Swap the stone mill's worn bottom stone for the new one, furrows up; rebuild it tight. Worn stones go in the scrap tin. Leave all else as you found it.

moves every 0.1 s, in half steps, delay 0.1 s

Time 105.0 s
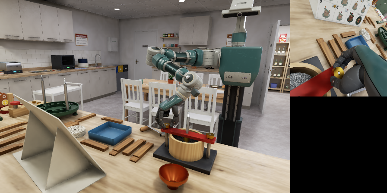C513 R522578440500600500404500471019t518530623i523563624m505566624r490540562l479539556e509503521

R502500502498384498500t499532486i498485495m501485494r500500497l501501498e487498604
R502500500498388498500t497526490i499488497m501487496l500501498
R500500500498402498500t496521493i499491498m500490497r500501497l500500498
R500502498498418498500t496517495i499493498m500492498l500500498
R500502498500430498500t496513496i499496498m500494498r500501498l500501498e502484518
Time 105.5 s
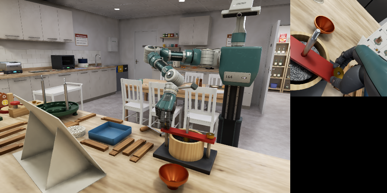C513 R522577441500600500461500408020t517529624i524563625m506567625r490540559l479540553e507502538

R500502498500434498500t496509497i500499499m501497499r500501498
R500502498500436498500
R500500498498438498500t497515496i500498500m500496499r499501499e500500494
R500500498498438498500t498524492i499493498m499491497r499501500
R500498496498436498500t500534486i498488496m499486494
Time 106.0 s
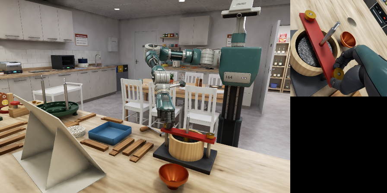C513 R521577441499600500524500403022t516527624i524562624m506566625r490542556l478541551e507500540

R500498494498428496500r500501500
R500498492498420496500t499532487
R500496492498410496500t499529489i498490497m500487496e502526440
R500496492498396498500t497526490i499491497m500489496r500501499e506520414
R500496490498384498500t497523493i499493498m500490497
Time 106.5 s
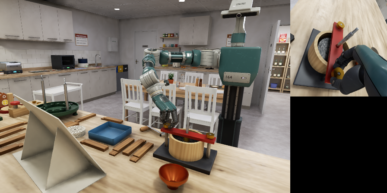C513 R521578442499600500575501433020t517529624i524562624m506566625r490542556l478541551e507507533

R500496490498380498500t495519494i499495498m500492497e523516384
R502496490500378496500t494515496i499496499m500494498
R502496490500378498500t493512496i499497499m500495498
R504496490500378498500i499496499e545502396
R506496492500378498500t493513496i498494498m499492497e542494410
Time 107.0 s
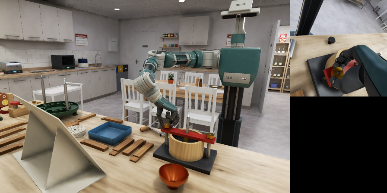C513 R520578442500600500595500530021t517529624i525564625m507568625r490543556l478541551e513510507

R508496492500376498500t495517494i498490497m499488496e538486428
R508496494500378498500t497521493i498488497m499486495e528486450
R510496496500396498500t498523491i498487496m499485494e520480466
R510496496502440500500t499523492e512490482
R510496498502478500500t499521493m499485495
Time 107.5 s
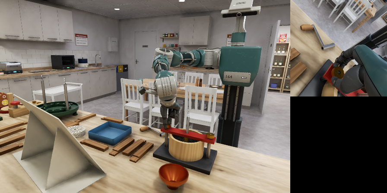C513 R520578441500600500523500597021t515531623i525564625m507569625r490543556l478541551e520506492

Rt498520493i498489497m499486495
Rt498519494i498490497m500487495
Rt499511496i499494498m500492497
Rt500502500i500499500m500499500
R508496498500502500500t500499500i500501500m499501500
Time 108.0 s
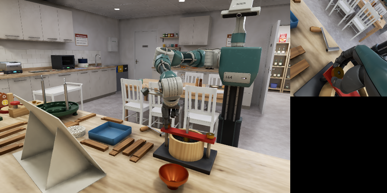C513 R520578441500600501513499599021t514530624i525564625m507569626r490543556l478541551e521506491

R508496498500506500500t500499500i500502500m500501500
R508498498500524500500t499499500m500502500
R508498500500566500500t499498500i499502500m500502500
R506498500500602500500t500493500i499507499m500506499r500498502l500499502e486518524
R504500502500620500500t500493500i499507499r500499504l501497503
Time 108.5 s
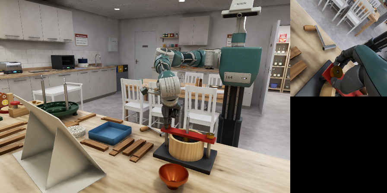C513 R521577440500600500532500595027t515528624i526568626m507572626r490543556l478541551e520507492

R504498500500622502500t500494500i498506499m500502499r500498507l500498505
R504500504500622502500t500497500i499502500m500498500e462506582
R504498504500622500500i499499500r500500504l500500502
R506498504500622500500r500500502l501500502
R506502502500622500500r500500502e467494610
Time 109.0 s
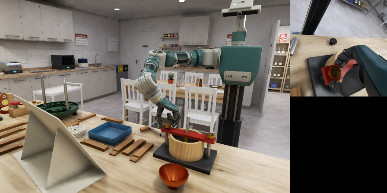C513 R521577440500600500598500518039t514520624i524575625m507574625r490541563l478539556e512509509

R506500500500624502500l501500502
R506500500500620502500r500500502l500500502
R506496502500606502500r500499501
R506500502500596500500e498468558
R506500500500584502500e502452532
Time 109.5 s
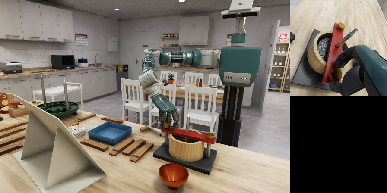C513 R521577440500600501566501425039t515520624i523574625m507574625r490541566l479539559e507506534

R504500500500572502500
R504502502500564502500e502482516
R504498502500560500500e500504516
R504500502500562500500e498526516
R502500500500568502500
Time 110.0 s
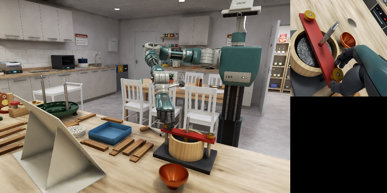C513 R521577440500600500510500400039t515520624i523574625m507574625r490540566l478539559e507499540

R500498498500574502500
R502496498500580502500
R502498498500594502500
R502498500500606504500
R502498500502614504500
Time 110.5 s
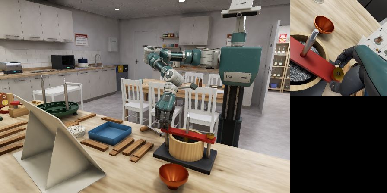C513 R521577440501600500446500416039t515520624i523574625m507574625r490540566l478539559e507504536

R502498500502620502500e517508392
R500498500502622502500
R502498500502624504500
R502498502502624502500
R504500502504622502500e534500412
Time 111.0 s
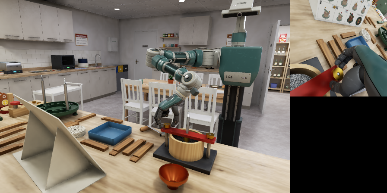C513 R521577440500600499401500514039t515520624i523574625m507574625r490540566l478539559e513509507

R504500504504622500500
R504496500502614502500
R504500502502576500500
R502498502500532500500
Re516424476
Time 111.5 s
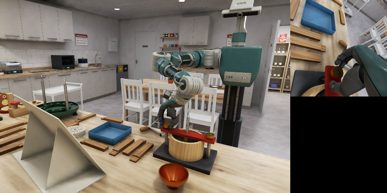C513 R521578440500600501445499583039t515520624i523574625m507574625r490540566l478539559e518512496

Re514424476
Re516424476
Re518410472
hold
hold
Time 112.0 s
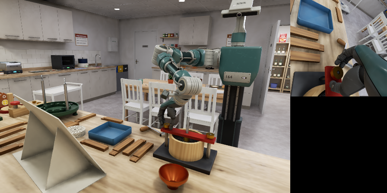C513 R521577440500600500447500585039t515520624i523574625m507574625r490540566l478539559e520501493

Rt500505500i500496500m500495500
R502500502500498500500t500509500i500491500
R504498500500496500500t500504500m500495500
R506498500500488500500t500503500i500497500m500495500
R504498500500450500500t500503500i500501500m500498500
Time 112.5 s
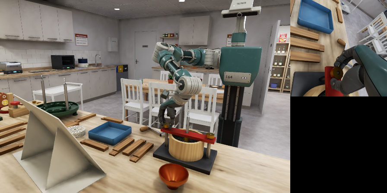C513 R521577440500600500446500584027t515526624i523567625m507569625r490540566l478539559e520500493

R502500502500408500500m500500499
R502500502498384498500t501506499i500497500m499495499e476470552
R502500502498378498500t502523492i499488497m499486495r500501498l501501498
R502500502500378498500t504538482i498480493m499479491r500500497e470474578
R504502502500378498500t504542479i497480492m499478490l501500497e463500598
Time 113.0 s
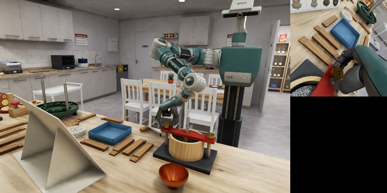C513 R521577440500600500403500525024t516527624i524566625m506567625r490540565l479539559e515495503

R504500502498378498500t503539482i497482494r500500497l500500498
R504500502498378498500t502536483i497483494m500480491r500500497l500500498e467532624
R502500502498382498500t500532486i498485495m501483493r500500497l500500498
R502502500498388498500t499527489i499488496m501486494r500500497l501501498
R502500500498404498500t497522492i499491497m500489496l501501498
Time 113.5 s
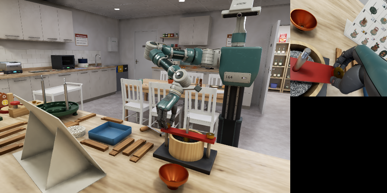C513 R522577440500600501432500427021t517529624i523564625m506566625r490540561l479540555e508498530

R500502500498422498500t497518494i499493498m501490497r500501497l500501498e500492540
R500502498498434498500t497516495i499495499m501491498l500500498
R500502498500440498500l500500498
R500502498500442498500t498516495i500496499m500492497r499501499l500501498e500504504
R500500498500442498500t499517495l500501499e496530510
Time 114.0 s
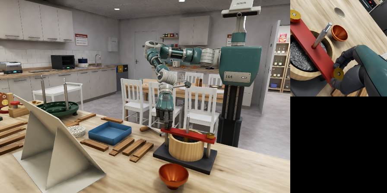C513 R522577441499600500500500400023t514527624i523563625m506566625r490541557l479541552e507496539

R500500498498442496500t499520494m500492497r500501499
R500500498498444496500t500526491i499494498m500490496r500502499
R502498496498438498500t501528490i498493498m499488496
R502498494498426498500t501529490i498492498
R500498494498418498500
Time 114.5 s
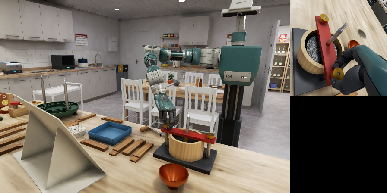C513 R521577441499600500544500410022t515527624i524562624m507565625r490543556l478541551e507503539

R500498494500404496500t500527491e504526430
R500496492500390498500t498525492i499493498m500489496
R500496492500380496500t497521494i499494498m500491497e519514386
R502496492498378496500t496517494i499496498m500493497
R502496490498378498500t495514496i499496499m500494498e537506384
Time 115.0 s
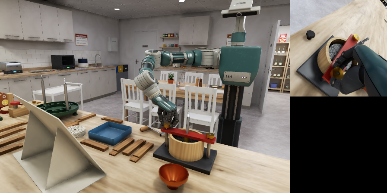C513 R521577442499600500597501475022t517528624i524564625m506566625r490543556l478541551e508509521

R504496490500378498500t495513496i499496499e543504388
R506496492500378498500t495516495i499493498m500490497e545496402
R506496492500378498500t496521493i498489497m499487495e540494418
R506496494500378498500t496522493m499486495e534486438
R508496494500378500500t497521493
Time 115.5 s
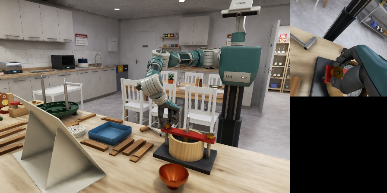C513 R520578441500600499568500573022t516529624i524566625m507568626r490543556l478541551e518508497

R508496496502412500500t497520493
R510496496502458500500t497518494
Rt497517494i499491497m500487495
Rt498516495
Rt498514496i499493498m500488496
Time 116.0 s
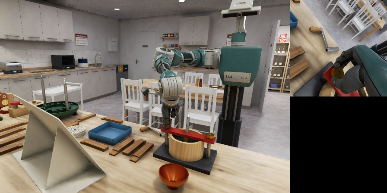C513 R520577441500600501513499599022t514530624i524565625m507568626r490543556l478541551e521506491

Rt500507498i499497499m499495498
Rt501500500i499501500m499500500
R508496498500504500500t500499500i500502500m499501500
R508496498500506500500t500498500i500502500m500501500
R508498500500540500500t500498500i500502500m500502500
R506498500500584500500t500496500i499503500m500503500e492514512
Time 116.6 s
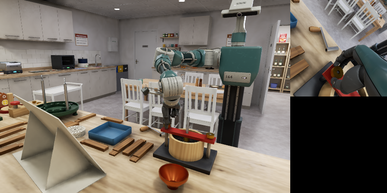C513 R521577440500600501515499599027t514528624i524568625m507571626r490543556l478541551e521506491

R504500502500614500500t500493500i499505500m500505499r500498503l500500503
R504498500500620502500i499505500m500503499r500497504l500499503
R504500502500622502500t501496500i500503500m500501499r500498507l501498506e464514566
R504498504500622500500i500501500r500500504
R506498504500622500500i500499500m500499500r500500503l500500503e461496602
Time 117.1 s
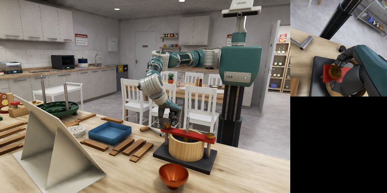C513 R521577440500600500587500550039t514521624i524575626m507575625r490540560l478540554e515510501

R508498502500622500500r500500502l500500502
R508498500500622502500r500500502l500500502
R506502502500622502500r500500502
R506500502500614502500r500500502
R506500502500602500500
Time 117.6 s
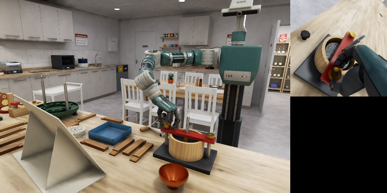C513 R521577440500600501585501448039t515520624i523574626m507574625r490541565l478540559e507508528

R506500500498592502500
R504500500500580502500e504446526
R504500500500568502500
R502496500500562500500e504468506
R506496502500562500500e498508516
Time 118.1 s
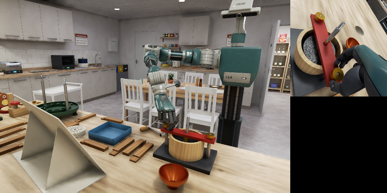C513 R521578440499600500527500404039t515520624i523574626m507574625r490541566l478540559e507499539

R504500504502566500500e496532514
R500500502500572502500
R500500498500574502500
R502498496500584504500
R502498498500598504500
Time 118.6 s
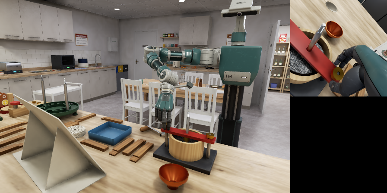C513 R521577441500600500469500405039t515520624i523574626m507574625r490541566l478540559e507503540

R502498500500610504500e504504420
R500498500500618502500
R500498500502622502500
R502498500502624502500e527514392
R502498502504622502500
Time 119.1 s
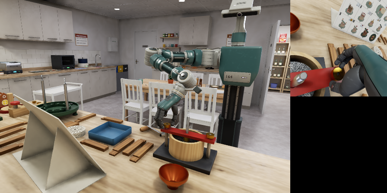C513 R521577440500600499405500469039t515520624i523574626m507574625r490541566l478540559e509506520

R504498502504622502500e532514410
R504500504504622500500
R504498502502624502500
R504498502502602502500
R504498500502556502500
